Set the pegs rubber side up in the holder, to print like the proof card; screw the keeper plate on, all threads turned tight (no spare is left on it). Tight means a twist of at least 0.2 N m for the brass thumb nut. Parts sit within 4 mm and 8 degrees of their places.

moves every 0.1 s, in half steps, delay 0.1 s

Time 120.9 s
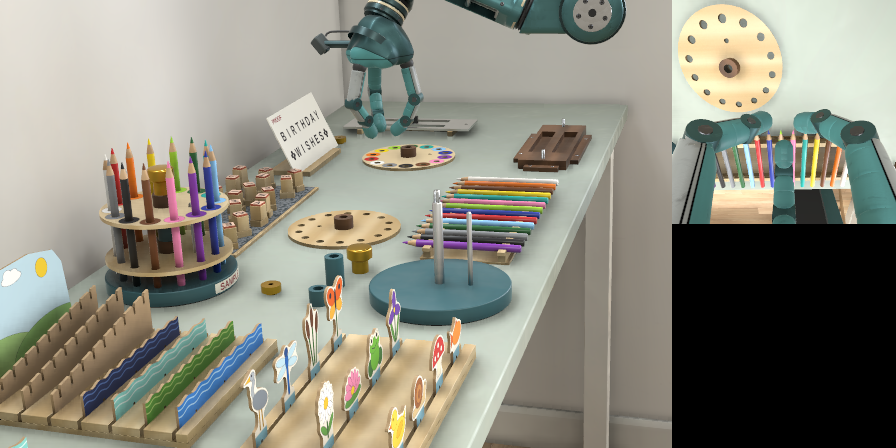C518 R512593652499600500577500564024t500478652i517510651m483510651e586555651

B565502528
B564502528
R501498498 B560502525
B553501521
B543501517
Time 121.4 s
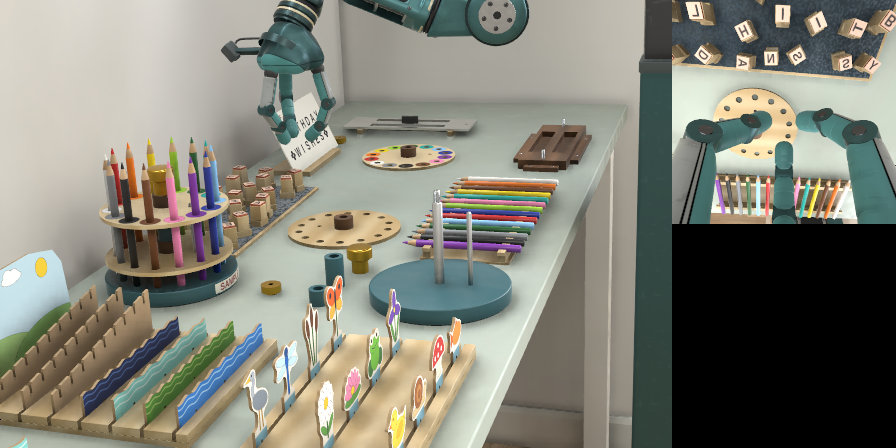C518 R477593654500600500570500572027t500478652i519511652m481511652e555555660

R504498500 B532501513
B518500508
hold
hold
hold
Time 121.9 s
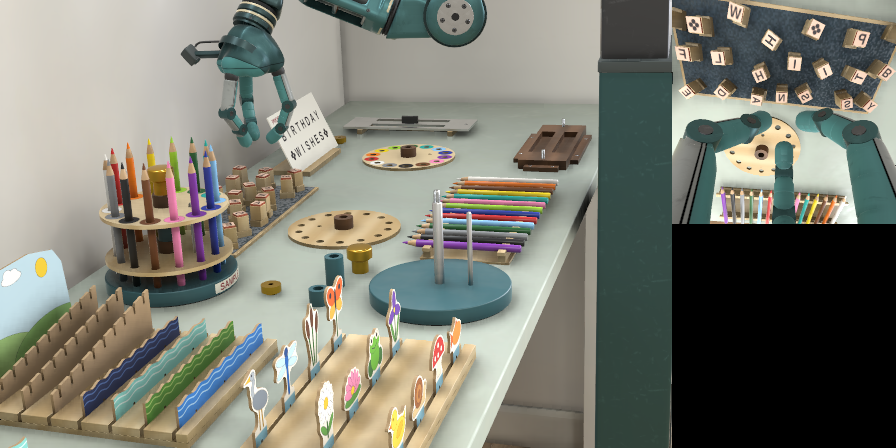C518 R465593654500600500567500574027t500478652i519511652m481511652e541555663

hold
hold
hold
hold
hold
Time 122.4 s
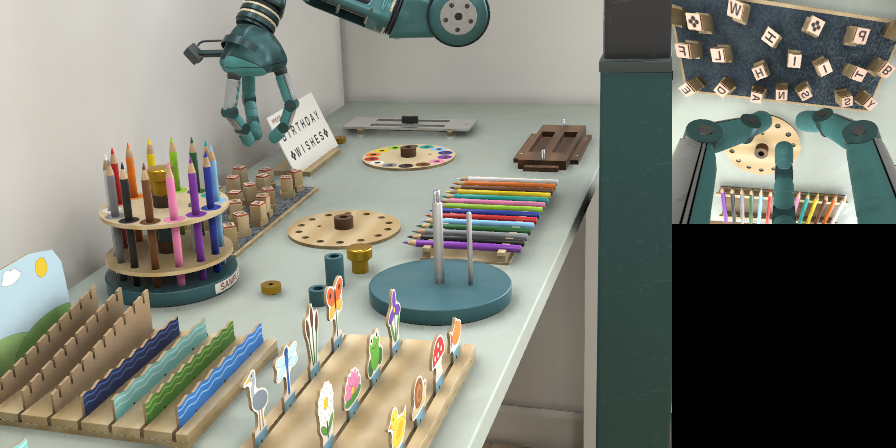C518 R466593654500600500567500574027t500478652i519511652m481511652e541555663

hold
R489500491
R472500480
R456500466
R447500456
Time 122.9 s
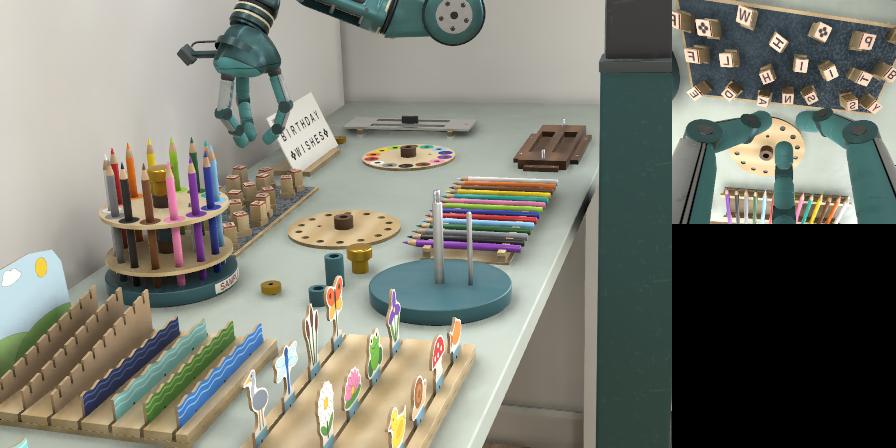C518 R464593652500600500567500574027t500478652i519511652m481511652e539554663

R447500456
R455498462
R466498473
R475498481
R487500490
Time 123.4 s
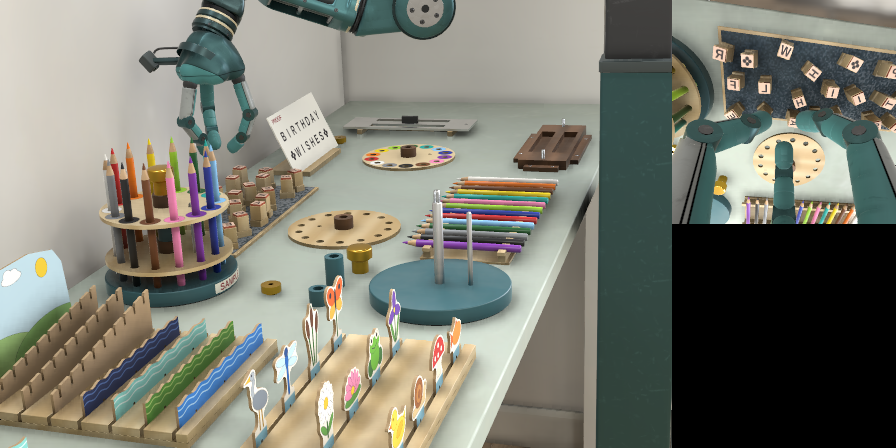C518 R451593642500600500567500574027t500478652i519511652m481511652e528551660

hold
hold
hold
R500500500500498500500
R501500503500500500500
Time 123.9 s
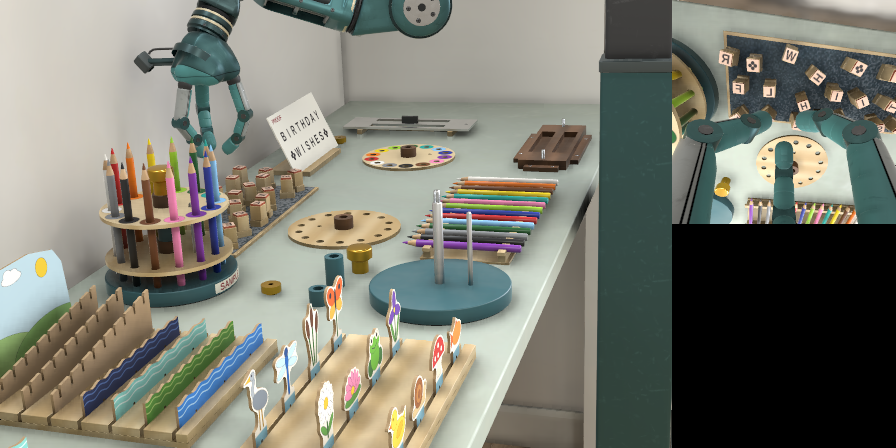C518 R450593641500600500567500574027t500478652i519511652m481511652e526550659

R504500517500510500500
R509504536500520500500
R515510558500532500500
R520518576500542500500
R525526591500550500500
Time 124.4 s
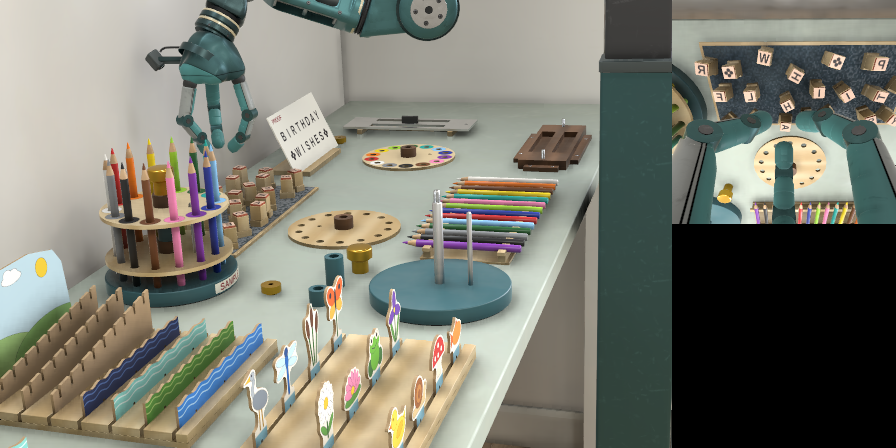C518 R452594650500600500579500562027t500478652i519511652m481511652e529551661

R526532598500556500500
R528534600500558500500
R526536598502556501500
R524536592502552501500
R522536583502548501500
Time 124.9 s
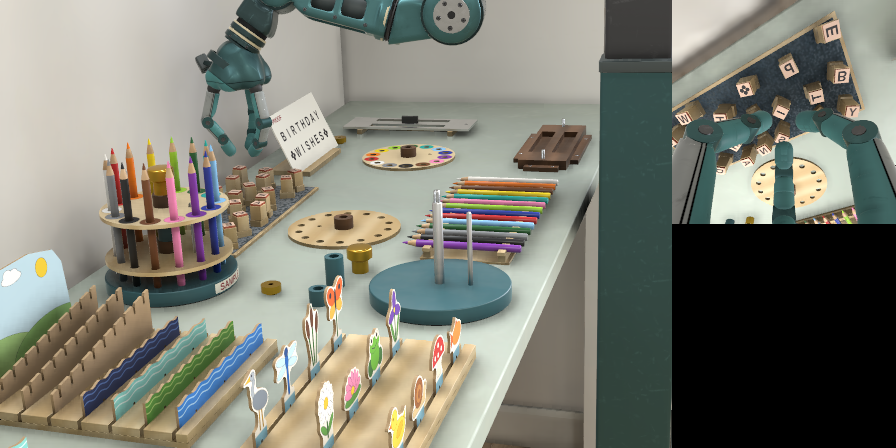C518 R458602672500600499598500521027t500478652i519511652m481511652e540554665

R519530569502540501500
R516526554500530500500
R510520539500520500500
R507516525503514499500
R502508512503508499500
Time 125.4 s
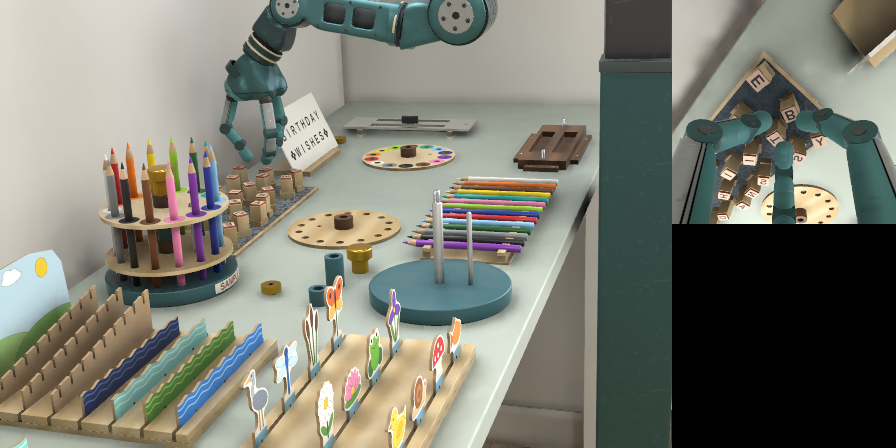C518 R463610690500600499599500488027t500478652i519511652m481511652e543555667

hold
R500500500
hold
hold
R503506503
R507514505
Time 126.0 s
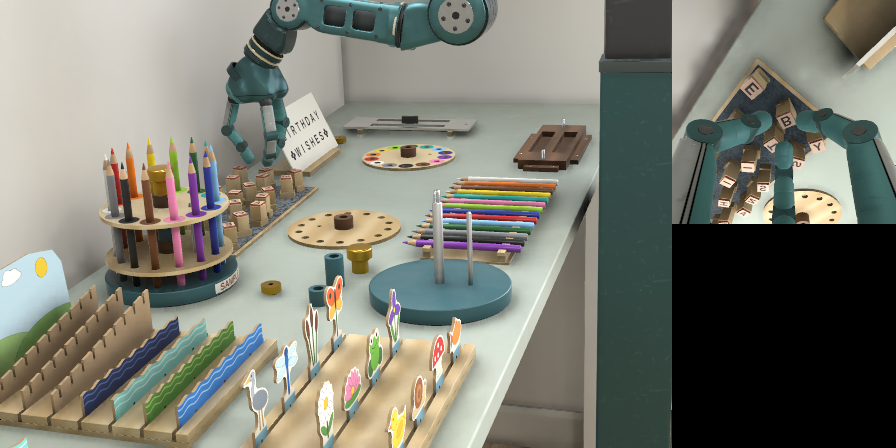C518 R463611691500600500599500485027t500478652i519511652m481511652e543555667

R507520505
R504522502
R500520500
R500516500
hold
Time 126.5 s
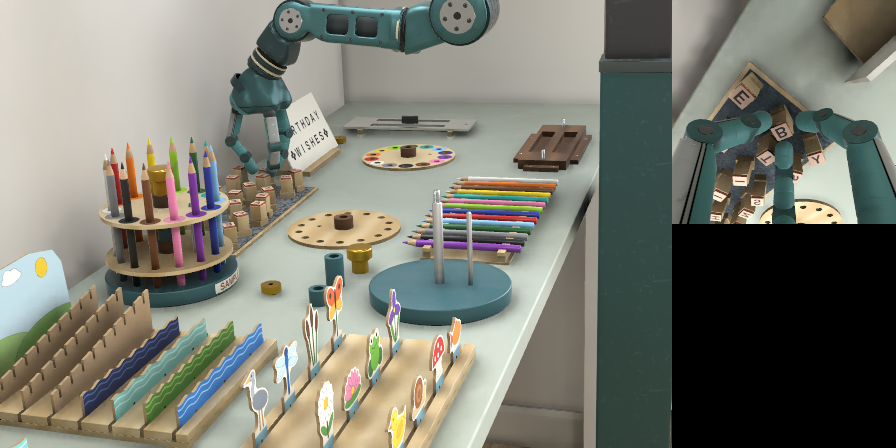C518 R464616692500600500599500485027t500478652i519511652m481511652e544555667

hold
hold
R499500497t500505500i496498500m504498500
R498500495
Rt500505500
Rt500501500i496498500m499500500
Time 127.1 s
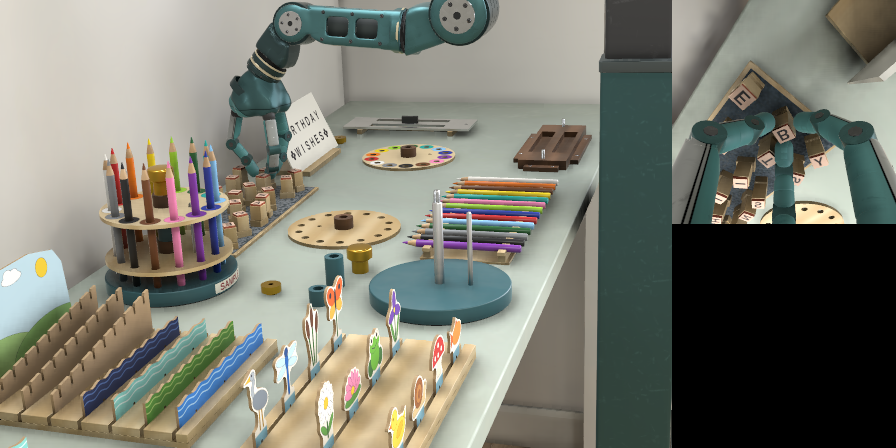C518 R464616691500600500599500485021t500482653i516509652m483510652e544555667

Rt500499500i496498500
hold
Ri496498500
R500498500i496498500
R500486500i496498500
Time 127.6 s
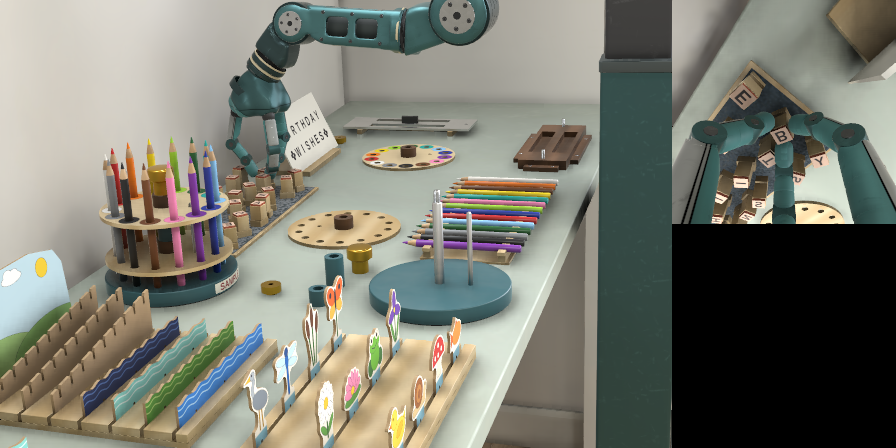C518 R464616691500600500599500485019t500481653i512507652m482510652e544555667

R500470500i496497500
R500454500i496497500
R501448503502498501500i496497500
R505464515507494499500t500502499i498499499m502499499
R512486529513488495500t500506498i495497497m506496498
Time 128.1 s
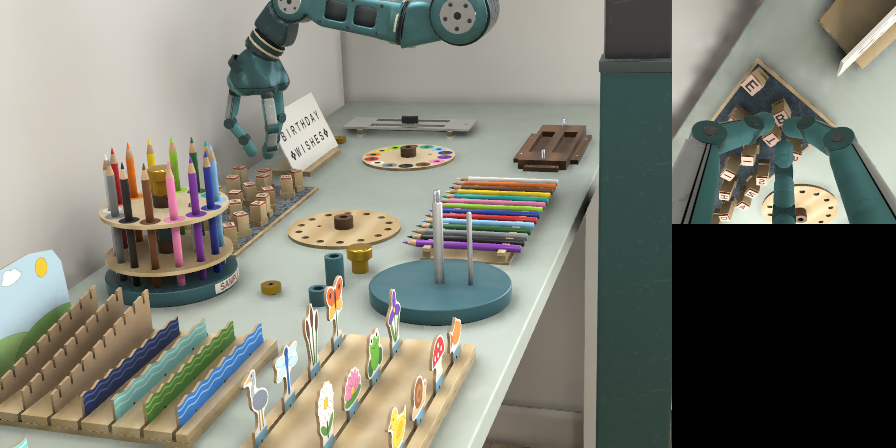C518 R464608691499600501599501486015t500481653i507504653m482510652e544555667

R521498539524476490500t500505500i498499500m504498500
R533500540531460487500
R552500526534440482500t500503501m502499501
R570500510532426476500t500504500m503498500
R587498499528418475500t500505500m504498500
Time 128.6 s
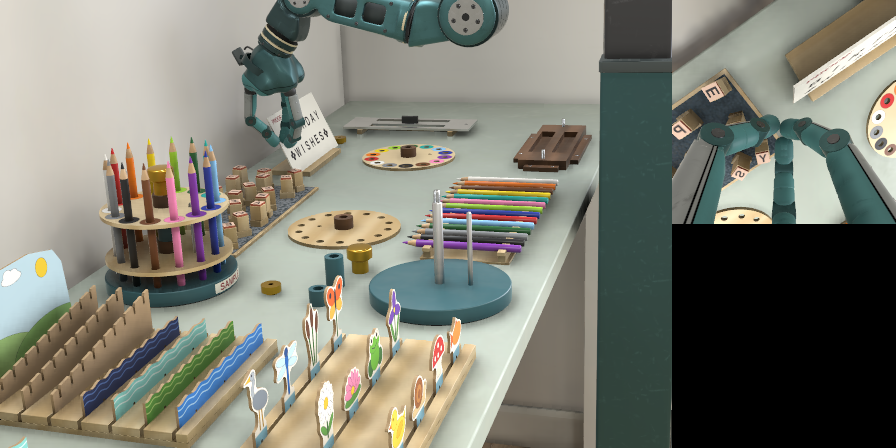C518 R473606700506596526597489521005t500487653i504502653m487508652e547555666

R600498498523416475500t500505500m504498500
R608498502518416477500t500506500m504498501
R609498509516416476500t500506499m504498500
R613498515513416473500m505497500
R613498519513420469500t500504498i497498498m503498498
